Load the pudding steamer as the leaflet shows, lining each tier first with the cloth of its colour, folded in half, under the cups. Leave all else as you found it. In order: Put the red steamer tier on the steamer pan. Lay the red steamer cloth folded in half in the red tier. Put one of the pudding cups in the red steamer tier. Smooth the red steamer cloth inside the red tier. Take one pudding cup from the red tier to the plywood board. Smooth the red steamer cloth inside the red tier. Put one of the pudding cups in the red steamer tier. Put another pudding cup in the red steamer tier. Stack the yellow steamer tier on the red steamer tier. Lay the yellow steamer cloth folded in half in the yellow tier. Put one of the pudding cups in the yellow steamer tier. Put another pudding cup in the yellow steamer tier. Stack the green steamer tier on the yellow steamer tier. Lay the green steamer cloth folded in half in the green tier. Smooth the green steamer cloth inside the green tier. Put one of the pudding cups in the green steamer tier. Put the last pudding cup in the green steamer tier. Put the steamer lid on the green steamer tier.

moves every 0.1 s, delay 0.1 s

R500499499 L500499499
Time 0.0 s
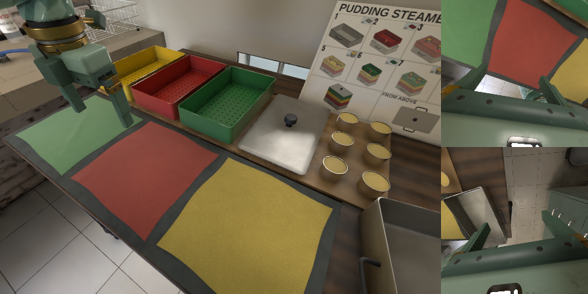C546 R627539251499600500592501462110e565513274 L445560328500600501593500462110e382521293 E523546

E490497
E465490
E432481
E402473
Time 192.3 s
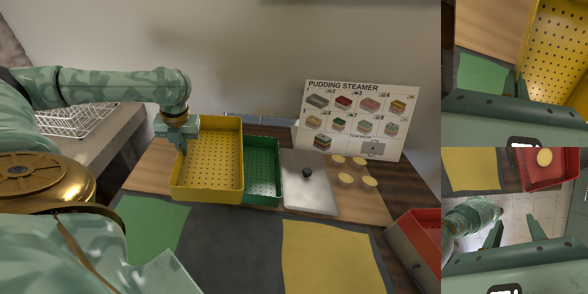C542 R616586233500598517600500500050e614546153 L475603356499599510600501495003e405541329 E545542

L532499477500499498500
L532498477500499498500
L532498477499499499500e529508518
L532498478499499499500
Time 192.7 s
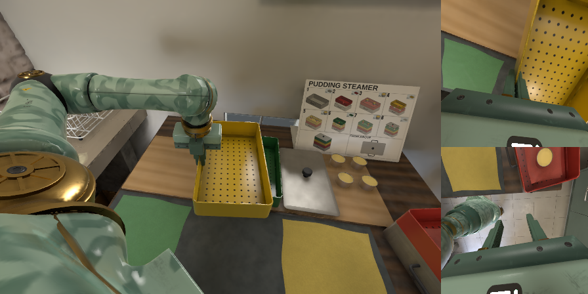C542 R616586233500598517600500500050e614546153 L490603346499599511600501497003e415547337 E545542

L532498478500499499500
L531499477500499498500
L532498477
L532498477499500498500
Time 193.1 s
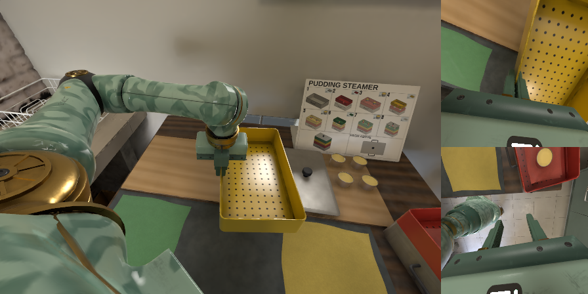C542 R616586233500598517600500500050e614546153 L504602336499599511600501500003e431549344 E545542

L532499478500499498500
L531499478500499499500
L532498477500499499500
L531498477500499498500
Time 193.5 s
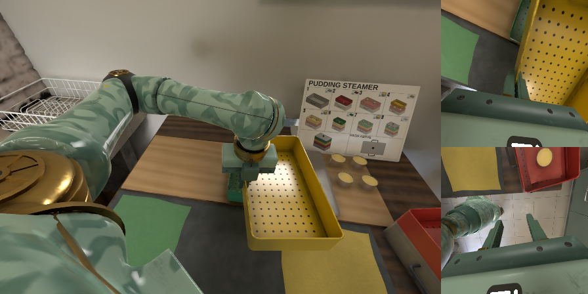C542 R616586233500598517600500500050e614546153 L518602326499599510600501501003e449551348 E545542

L528498480500499498500e536503498
L525498483
L519499486499499499500
L513498490
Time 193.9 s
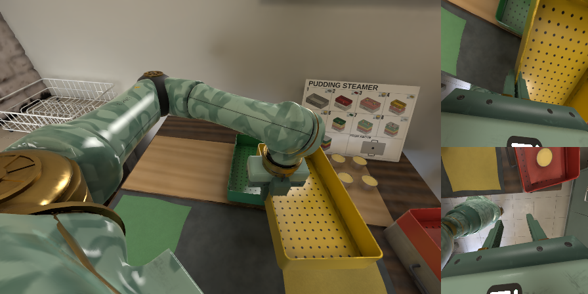C542 R616586233500598517600500500050e614546153 L530603318499599510600501503003e466551348 E545542

L507498495500500498500
hold
hold
hold
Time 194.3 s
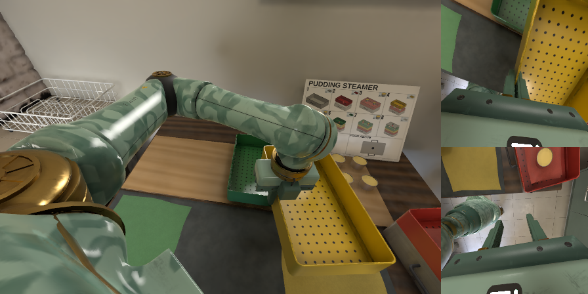C542 R616586233500598517600500500050e614546153 L533603316499599510600500504003e471551348 E545542

E498501
E481507
E451519
E419532
E399540
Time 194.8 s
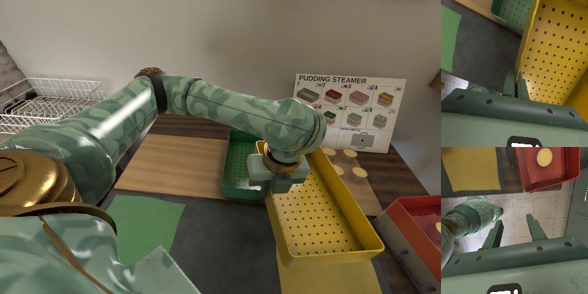C544 R616585242499598517600500508050e620546162 L526602318498599510599500511003e462551345 E541544

E398540
E418532
hold
hold
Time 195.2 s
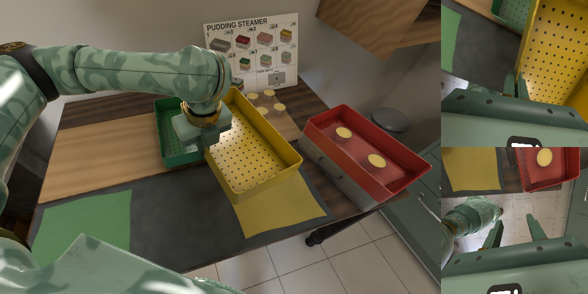C553 R601582290492598515588500548050e637542218 L488599323495599508586500551003e418547321 E517553

hold
hold
hold
hold
hold
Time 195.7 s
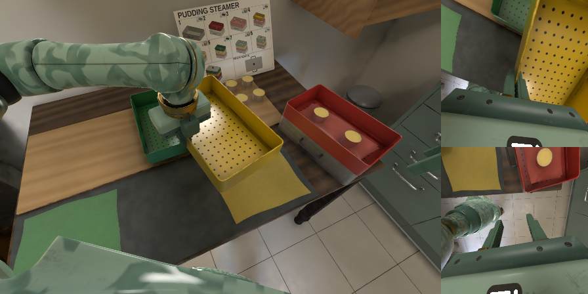C555 R596581297491598515584500554050e638542229 L481598322494599508582500557003e411547315 E512555

B500499500
B502494501
L501498499 B506487502
B509478503
B512470504
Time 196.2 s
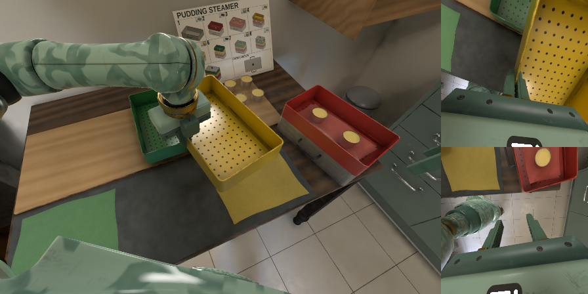C555 R596581298491598515584500554050e638542229 L481598322494599508582500557003e412547315 E512555

B516462505
B518455506
B520450507
B523445508
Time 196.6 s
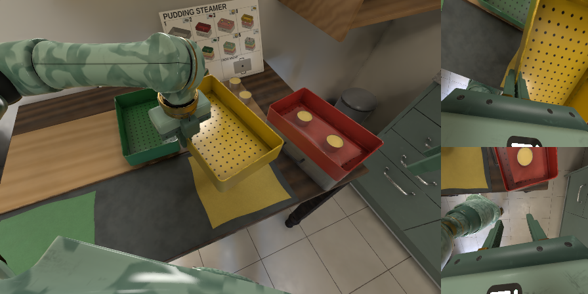C555 R596581297491598515584500554050e638542229 L481598322494599508582500557003e412547315 E512555

B525441508
L501499500 B525439508
B526438508
B526437508
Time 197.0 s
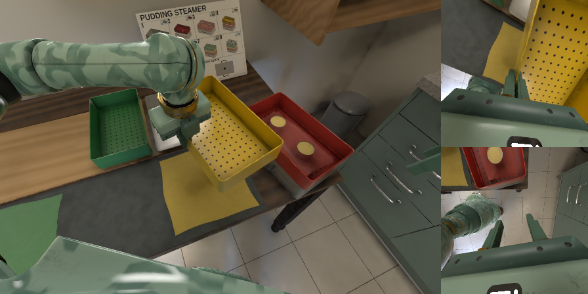C555 R596582297491598515584500554050e637542229 L481598322494599508582500557003e411547315 E512555

B525438509
B525441508
B523444507
B521449507
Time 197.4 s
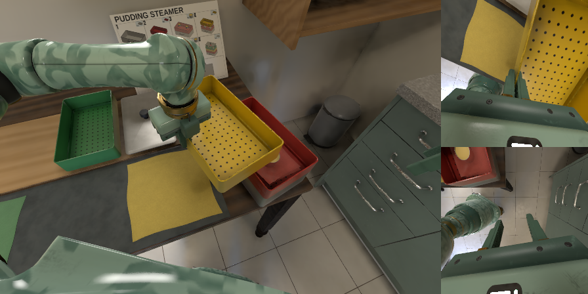C555 R596582298491598515584500554050e637542229 L481598322494599508582501557003e411547315 E512555

B519455506
B516461505
B513469505
B509477503
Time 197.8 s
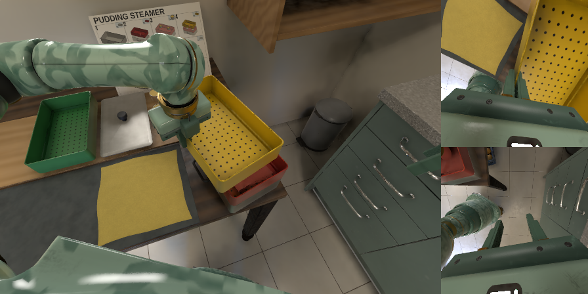C555 R596582297490598515584500554050e637542229 L481598322494599508582501557003e411547315 E512555

B506485502
B503493501
hold
hold
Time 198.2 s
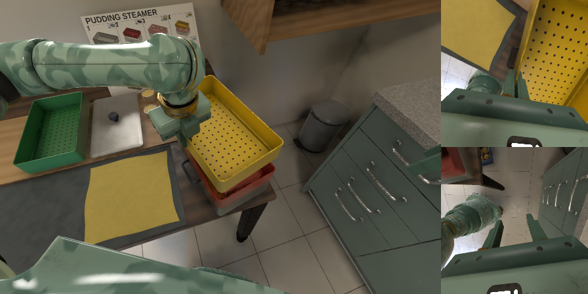C555 R596582297490598515584500554050e637542229 L481598322494599508582501557003e411547315 E512555

hold
hold
L501500500501501499500
L501503500
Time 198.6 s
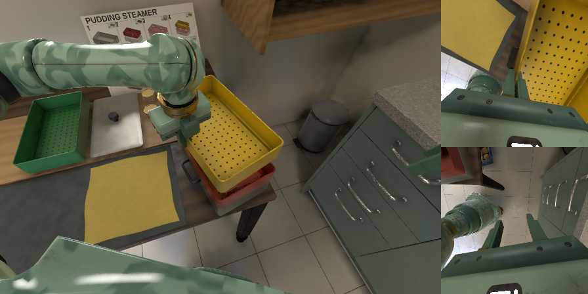C555 R596582297491598515584500554050e637542229 L481598322494599508582500557003e411547315 E512555

L501505501501502499500
L502506502501503499500
L503507501501503498500
L502507501501503498500
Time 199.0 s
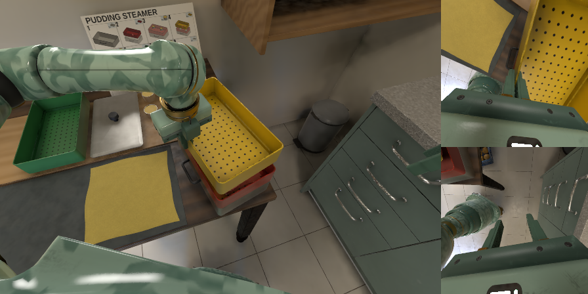C555 R596581297491598515584500554050e638542229 L481601322494599509584500555003e412549315 E512555

L502506501501503498500
L502506501501503499500
L502504501501502499500
L501502500
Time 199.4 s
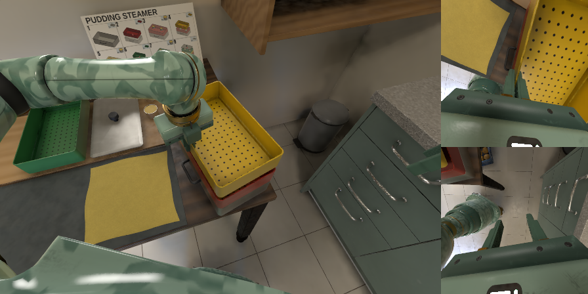C555 R596581297491598515584500554050e638542229 L482605323496599509586499550003e412553314 E512555

L500500500
hold
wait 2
L500499500
L500501500
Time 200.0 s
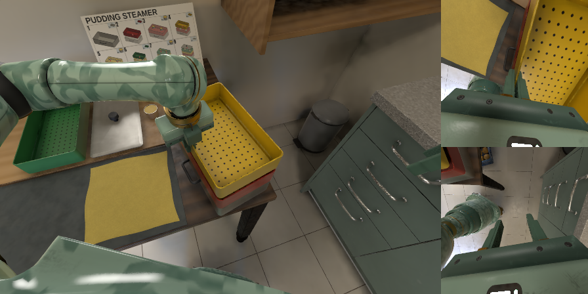C555 R596582297491598515584500554050e638542229 L482606323496599510587498550003e412553314 E512555

L500503499
L501504499
L501504499500501499500
L500504499
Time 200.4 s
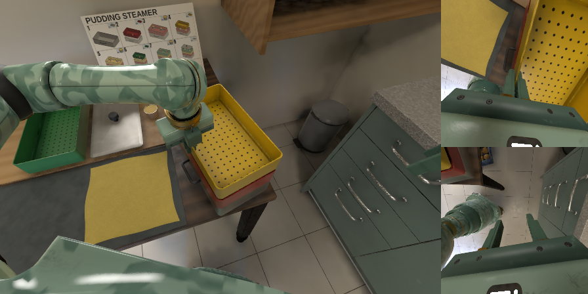C555 R596581297491598515584500554050e638542229 L483607323496599510587498550003e412555314 E512555

L500504500501500499500
L500503500
L500502499
L500501499
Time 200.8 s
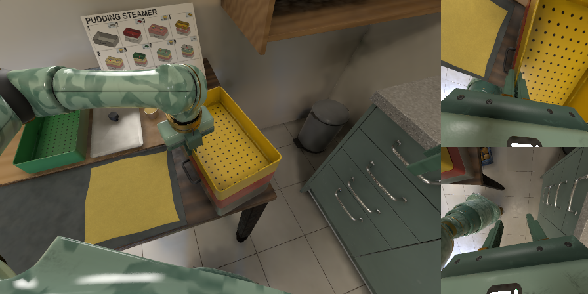C555 R596581297491598515584500554050e638542229 L483610323497599510587498549003e412556313 E512555

hold
hold
hold
L500501500501500500510
L500501500501500500509
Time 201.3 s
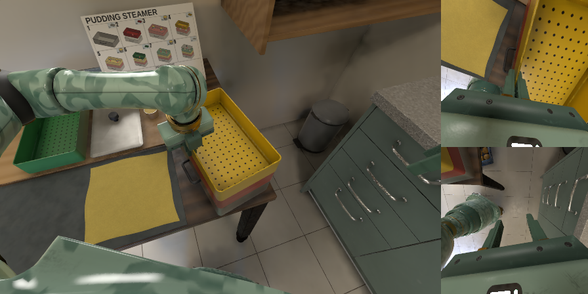C555 R596582297491598515584500554050e638542229 L483610323497600509587498549003e411557313 E512555

hold
hold
L500499499500500500518
hold
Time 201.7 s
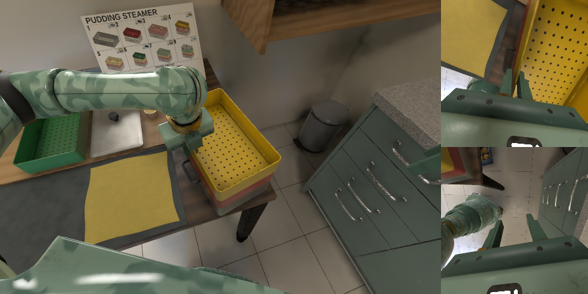C555 R596582297491598515584500554050e638542229 L483611323497599510587498549012e412557313 E512555

L500500500
hold
L500498500
L500493500
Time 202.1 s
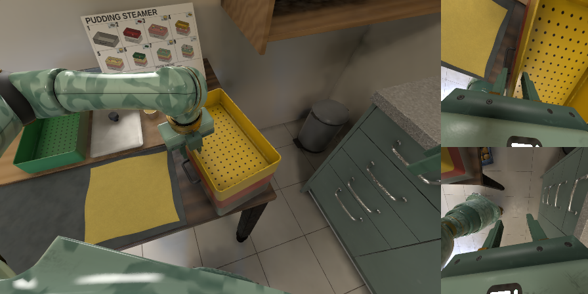C555 R596582297491598515584500554050e638542229 L483611323497599510587498549030e412557313 E512555

L500486499
L499478499
L499472500500500500506e500484503
L499470502498501500500
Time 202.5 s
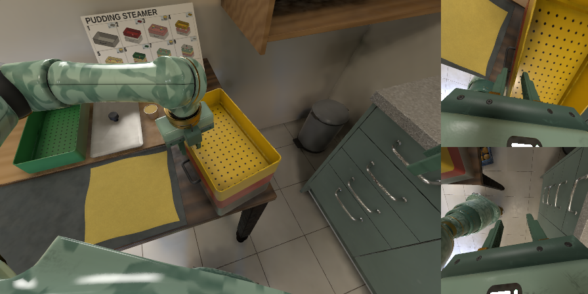C555 R596582297491598515584500554050e638542229 L483605323497599510587498549030e411552314 E512555

L498471504497502499509
L497474506495502499500
L496478507494502499505
L496483506495502499500
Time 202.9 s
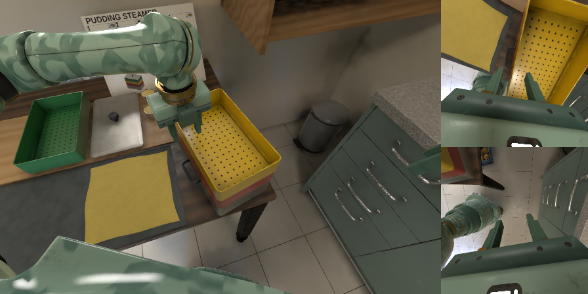C555 R596582298491598515584500554050e638542229 L482592325498600505588499547045e411545315 E512555

L497488504497502499500
L499494502
hold
hold
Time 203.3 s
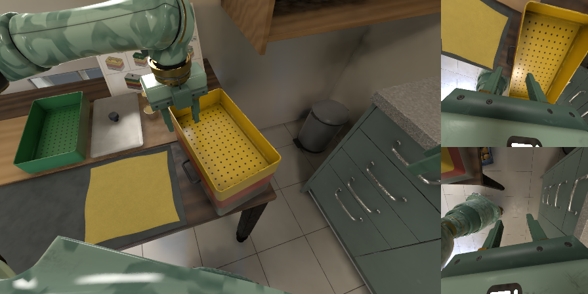C555 R596582298491598515584500554050e638542229 L481587327500600500589500545050e409542315 E512555

hold
hold
L500500500
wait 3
B499503499
B496509497
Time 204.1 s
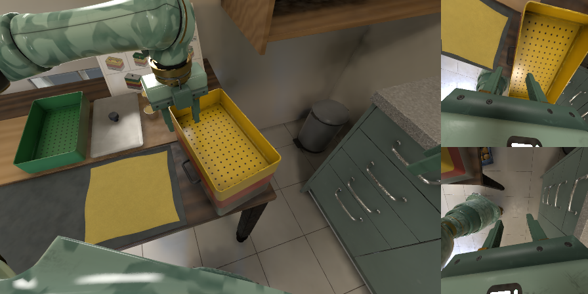C555 R596582298491598515584500554050e638542229 L481587327500600500589500545050e410542315 E512555

B493516495
B490522494
B487527492
B485533490
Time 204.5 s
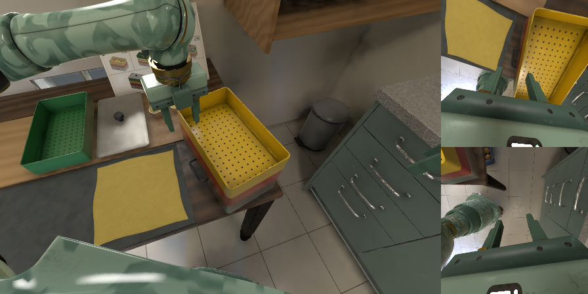C555 R596582298491598515584500554050e639542230 L481587327500600500589500545050e411542315 E512555

B484538489
B482541488
B480544487
B479547486
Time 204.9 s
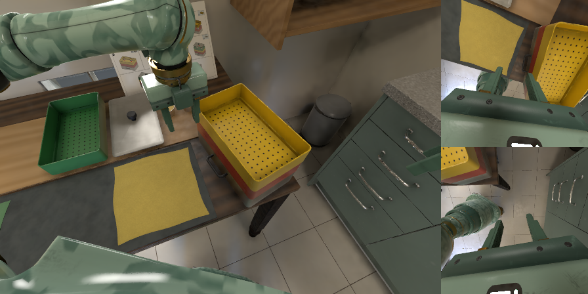C555 R596582297491598515584500554050e640542230 L481587327500600500589500545050e412542315 E512555

B479548485
B479548486
B479547486
B480546486
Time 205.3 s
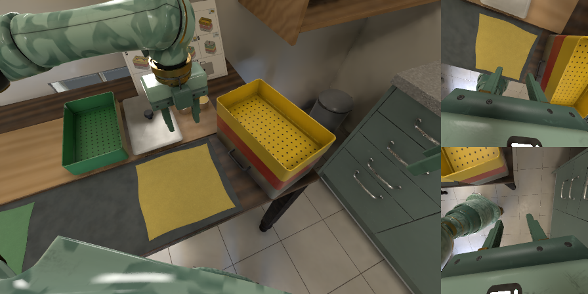C555 R596582298491598515584500554050e640542230 L481587327500600500589500545050e412542315 E512555

B481544487
B482540488
B484536490
B486531491
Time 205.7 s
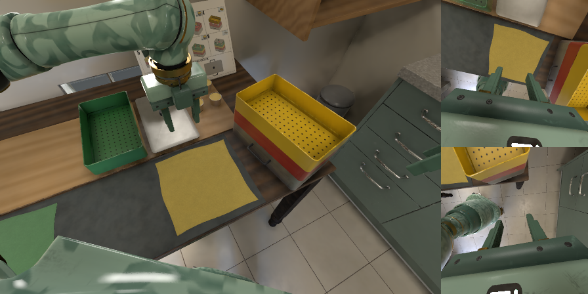C555 R596582298491598515584500554050e640542230 L481587327500600500589500545050e412542315 E512555

B488525492
B491520494
B494514496
B497507498
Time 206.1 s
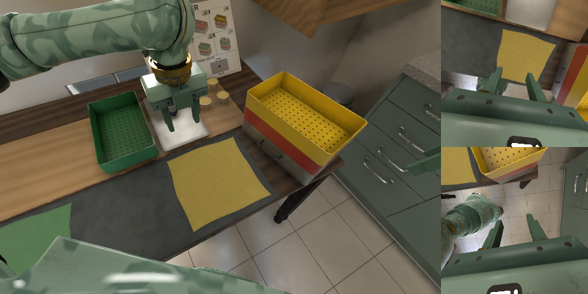C555 R596582298491598515584500554050e639542230 L481587327500600500589500545050e411542315 E512555

hold
hold
hold
hold
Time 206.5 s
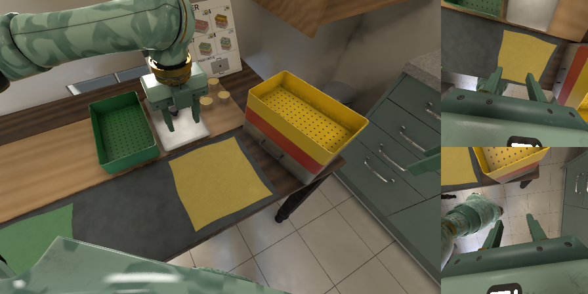C555 R596582298491598515584500554050e637542229 L481587327500600500589500545050e409542315 E512555

R489501499 L500501501
R479503499499501499500 L501503503
R467505500498501499500 L501505505
R457506499498501499500 L501506506
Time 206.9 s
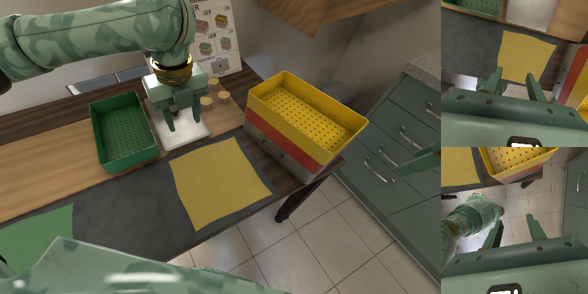C555 R590583297492599514584500554050e637543232 L481588328500600500589500545050e410542315 E512555

R453507499498501499500 L501507507500501500500
R453507499498501499500 L501507507
R454507499499501499500 L501507507
R454507498499501499500 L501507507
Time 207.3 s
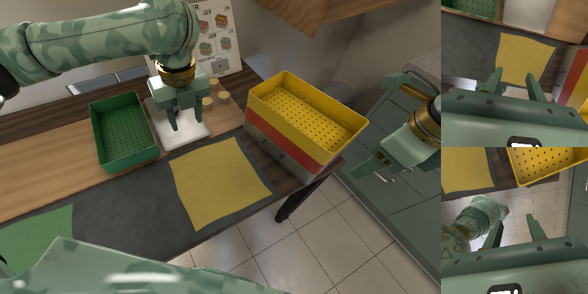C555 R569586297494599511585499552050e632545249 L482591331499600500590500544050e411545315 E512555

R453506498498502500500 L502507506
R453507499498502500500 L502507506
R454507499498501499500 L502506506500501499500
R454506499498501499500e464502538 L501506507
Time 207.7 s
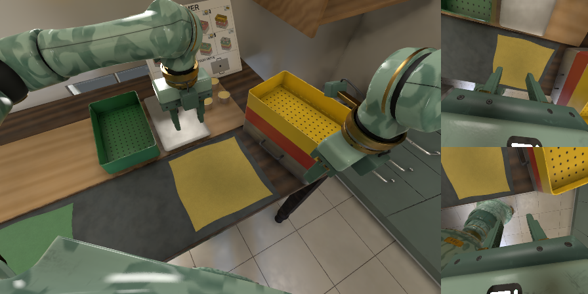C555 R548590297495600508587500550050e621545267 L482595334500600500590500544050e412547315 E512555

R453506499 L501507507
R454508498499501500500 L502507507
R457511499498501500500 L502510507
R461516500498502500500 L502514506
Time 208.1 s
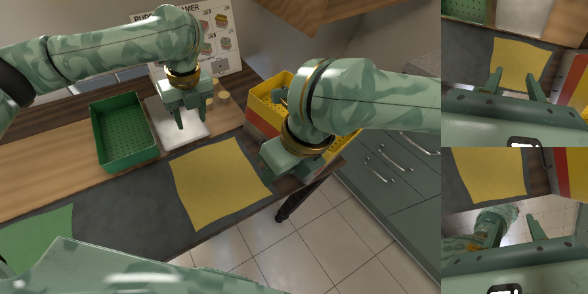C555 R528593296497600506587500548050e603544283 L483598338500600500590500543050e414550315 E512555

R468524501499502500500e468520513 L503521506
R475532502499502500500e474529506 L503526507
R480538502498502500500e479532501 L504531507
R484542502498502500500e482533498 L504534506
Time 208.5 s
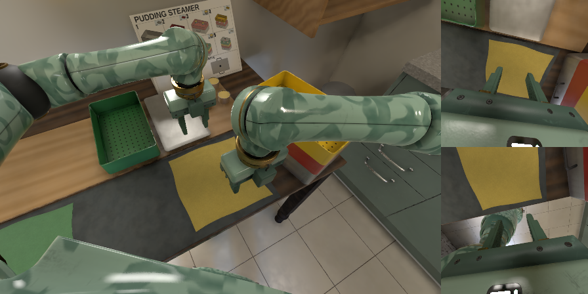C555 R515605297499600503589500546050e588552290 L484609341500600500590500544050e416556315 E512555

R487540503499501500500e485531496 L503533505
R489535503499501500500e487527495 L503529505
R491527501499501500500e489521495 L503522504
R494519501500501500500 L502515502
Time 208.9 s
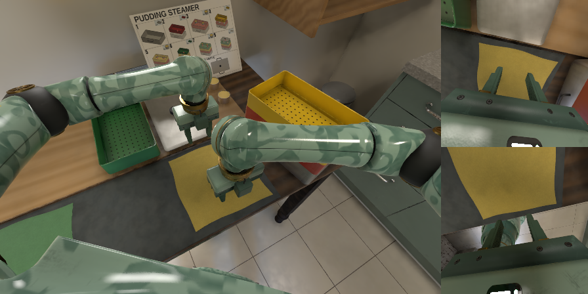C555 R508622298500600500590500544050e581564289 L486622343500600499590500543050e419565313 E512555

R497510501 L501507501
R500503500
hold
hold
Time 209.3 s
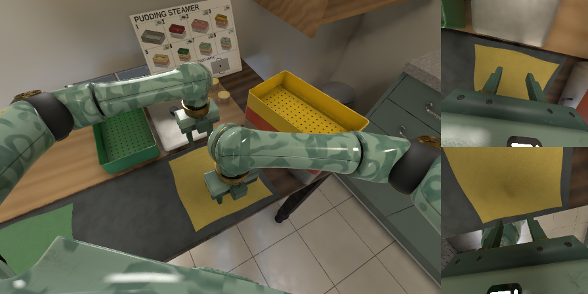C555 R507625299500600500590500543050e578568288 L486625344500600500590500543050e420567313 E512555

hold
hold
R500511500 L500511499
R500522500 L501522499
R501525499 L501525500500501500500
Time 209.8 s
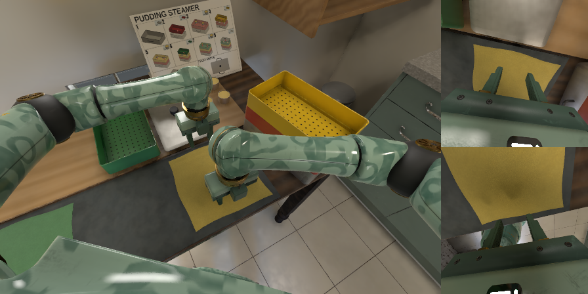C555 R507629299500600500590500543050e579570287 L486629344500600500590500543050e420568312 E512555

R501524499 L500525501
R500525500 L501525500
R500523500 L501523499
R500515499 L500514500
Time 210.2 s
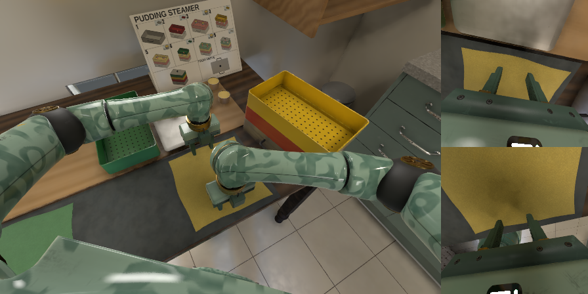C555 R507640299500600500590500543050e578577284 L487640344500600500590500543050e423574310 E512555

R500506499 L500506500
R500502500 L501503499
R500503500 L501503499
R500504499 L500503500
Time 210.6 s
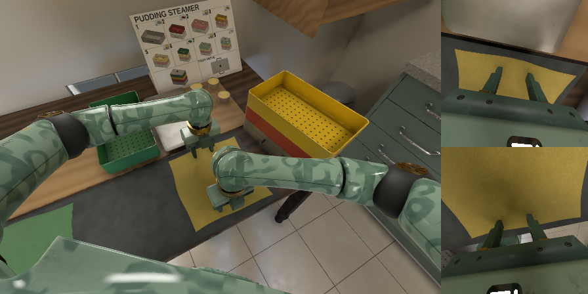C555 R508643299500600500590500543050e577579282 L487644344500600500590500543050e424576309 E512555

R500503499 L499503500
R500502500 L500502500
R500502500 L500501500
hold
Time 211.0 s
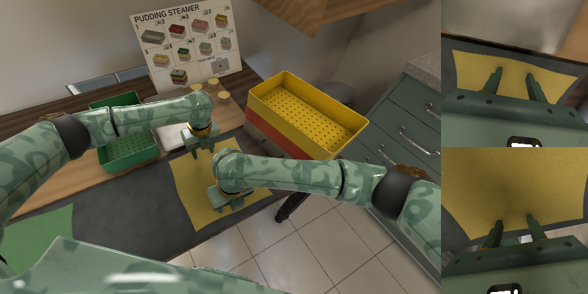C555 R508645299500600500590500543050e577580282 L487645344500600500590500543050e424577309 E512555

L500500499
hold
L500500500
hold
L500501500
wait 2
R500501500500500500494 L500502500500500500494
hold
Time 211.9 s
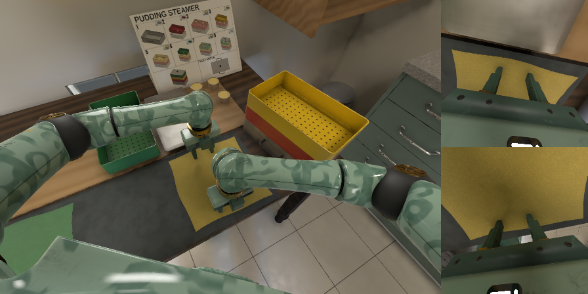C555 R508645299500600500590500543050e577580282 L487645344500600500590500543050e424577309 E512555

L499501499500500500497
hold
hold
R500501499500500500493 L500501499499500500496
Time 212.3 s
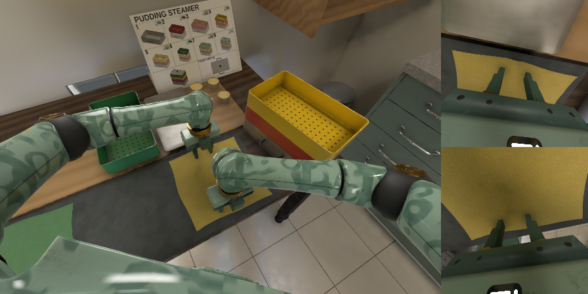C555 R508645299500600500590500543044e577580282 L487645344500600501590499543042e424577309 E512555

hold
hold
R500501500500500500494 L500501500500500500493
hold
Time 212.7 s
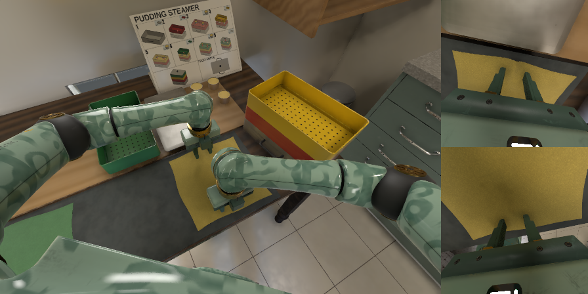C555 R508645299500600500590500543038e577580282 L487645344501600500590500543038e424577309 E512555

R500501500500500500497
R500501499500500500493 L499501500500500501493
hold
hold
